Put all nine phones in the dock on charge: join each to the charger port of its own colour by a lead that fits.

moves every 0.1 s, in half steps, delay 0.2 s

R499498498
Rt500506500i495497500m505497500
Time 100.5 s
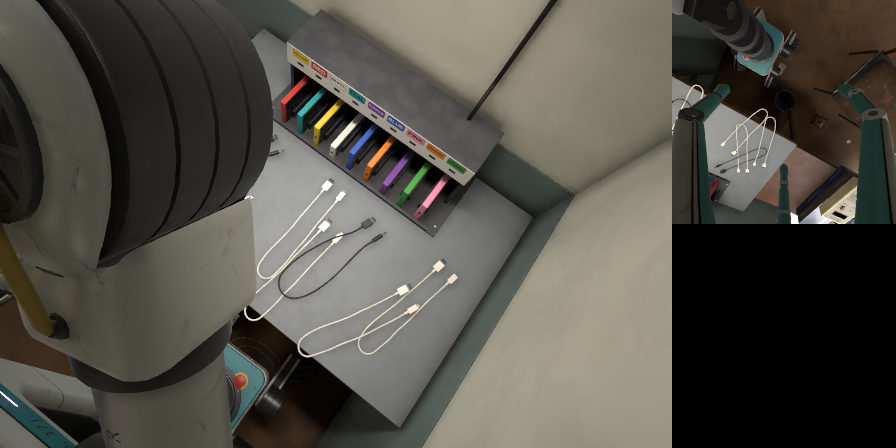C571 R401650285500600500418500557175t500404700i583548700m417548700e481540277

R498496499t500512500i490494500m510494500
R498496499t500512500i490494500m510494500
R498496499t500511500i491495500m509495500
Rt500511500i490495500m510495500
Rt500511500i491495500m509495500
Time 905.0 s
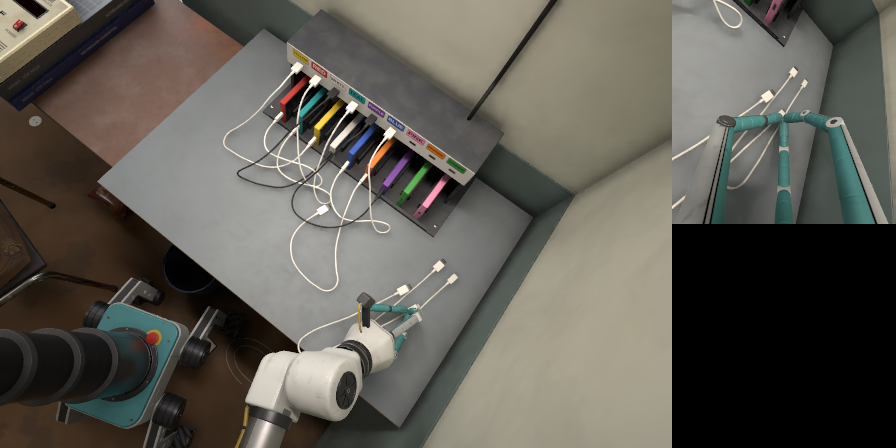C571 R553703275560570538573472438001t500492698i505502698m495503698e463636171

R507520508t500500501i499500500m501500500
R501514504i503502501m498502501
hold
hold
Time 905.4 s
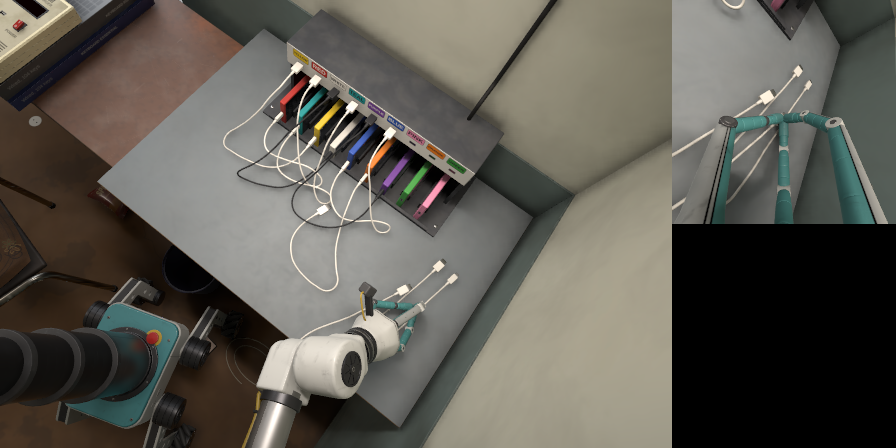C571 R556707277561571535574464442001t500492699i506503699m494503699e466638174

hold
Rt500498500
hold
Rt500497501
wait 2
R497500503t500496501
R495500506
R494500508
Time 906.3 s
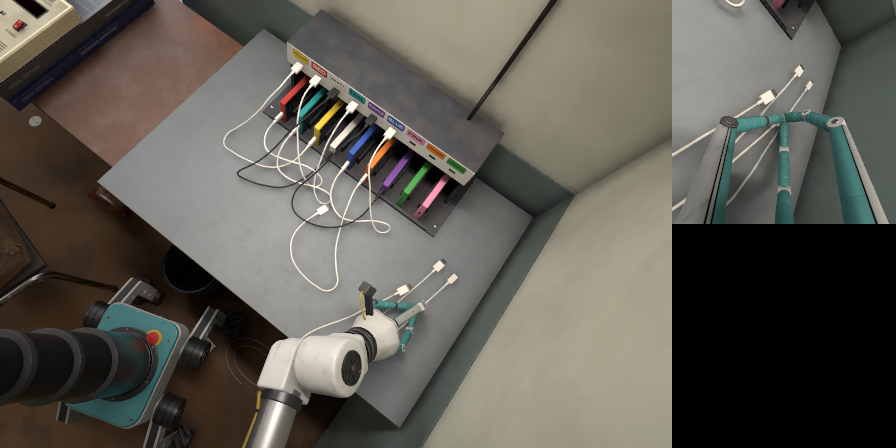C571 R556707277562571535574464443002t500493699i507504699m493504699e466638175

R493500510t500496502
R492500509t500501500
R494498508m498499501
R495494504t500502499
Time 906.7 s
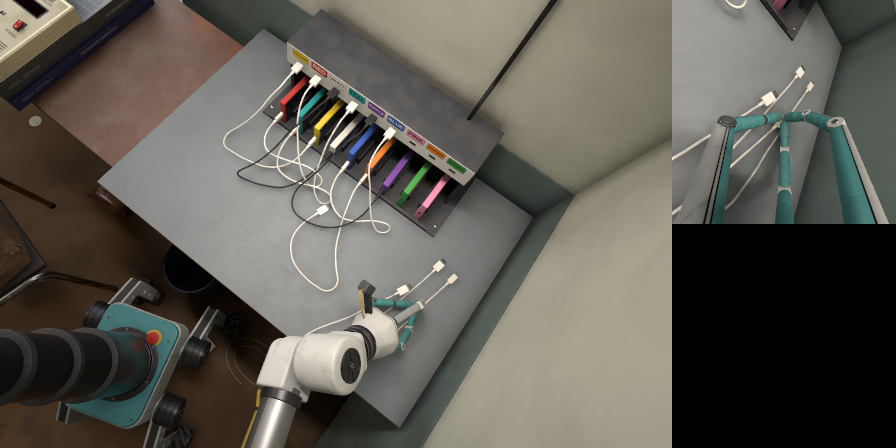C571 R556707278561571535574464443005t500489700i507504699m494505699e466639175

R494488502t500498500i503502501m494500501
R488478495t500497500m493501501e503486489
R480468489i503502500m494502500e498480480
R473464485m499501500e493478477
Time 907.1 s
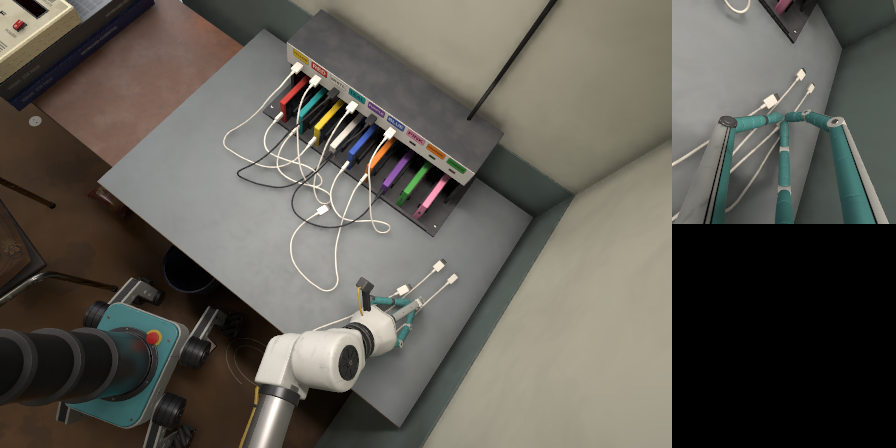C571 R555707278561571535574464443008t500489700i509505700m491504700e466639175

R473468485m501501500e489482478
R480478489m502500500e491488484
R488486495e496494493
Re501496498
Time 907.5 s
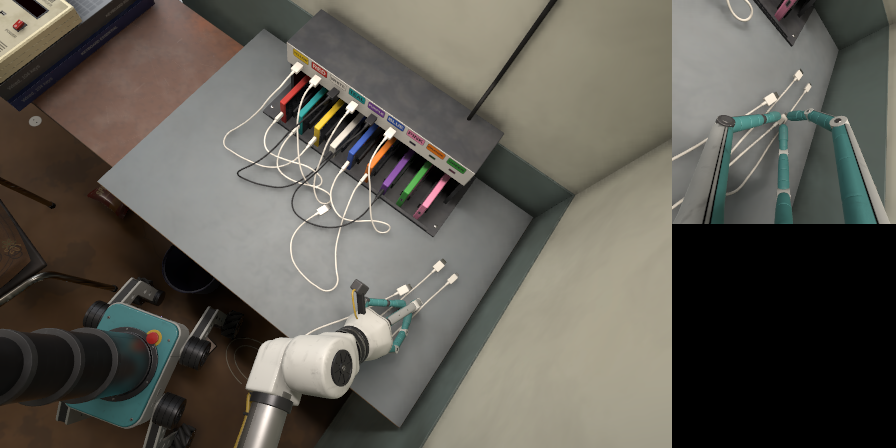C571 R551702276561571535574464443013t500488700i511506699m488506700e464636172

hold
hold
hold
R511506503t500497500i502502500m498502500
R524514505502502499500
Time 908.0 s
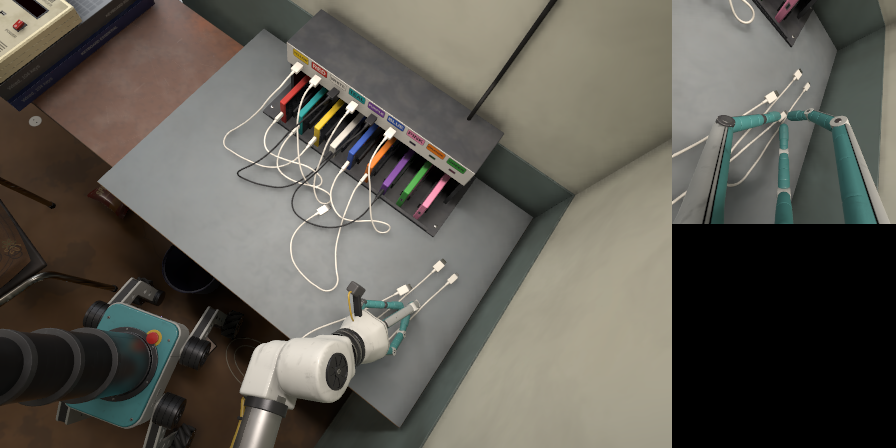C571 R550701276561571535574464443012t500488700i511506699m489506700e464636171

R531522507i502501500
R531526506
R523524506500500500500
R514520504e514504511
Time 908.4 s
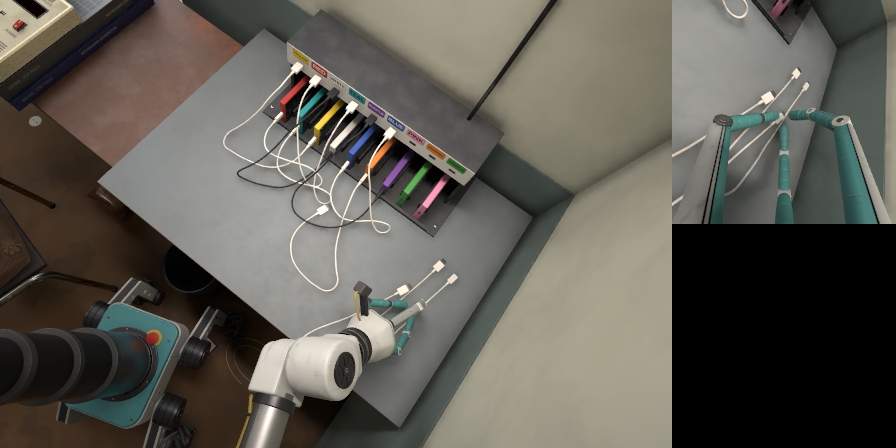C571 R554703276562570535573465442017t500485700i513508699m487508700e465637173

R505514503e510502507
R501510502
R497504503
R495502506
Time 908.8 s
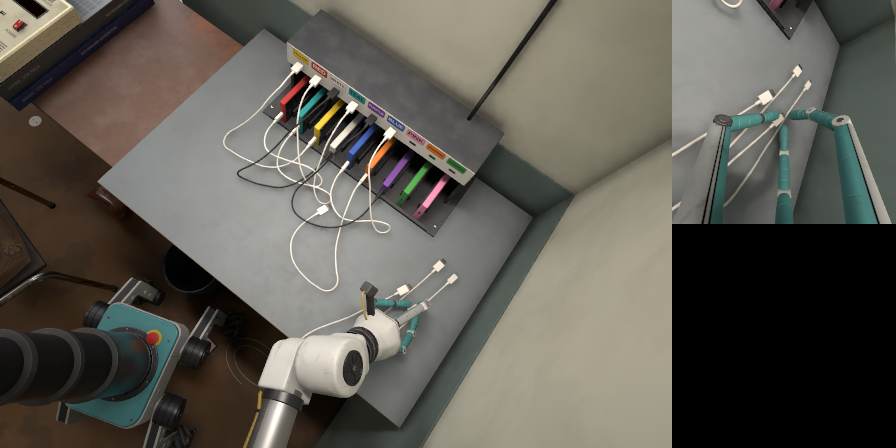C571 R557707277562571535573465442017t500485700i513508699m487508700e466638175

R494500508
R493498510
R493498510
R493496510
